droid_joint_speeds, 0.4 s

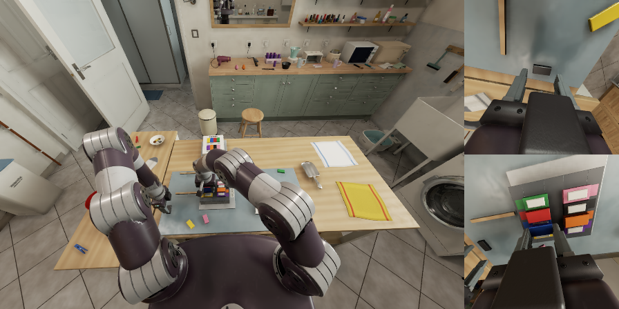R joints -40 42 41 58 0 39 39, 418 115 98, 0 1 -100, 1 -100 -1, 44. L joints 25 46 14 115 -1 4 -111, 353 327 70, -1 0 -100, -100 -6 1, 56. Torso joints 781. Base. Camera 20 0 853, 65 -2 -76, -3 -100 0

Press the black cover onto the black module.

[0.00, 0.10, -0.03, -0.07, 0.00, 0.00, 0.00, 0.65, -0.01, 0.12, 0.16, -0.16, -0.19, -0.14, 0.25, 0.40, 0.000, 0.000, 0.000, 0.000]
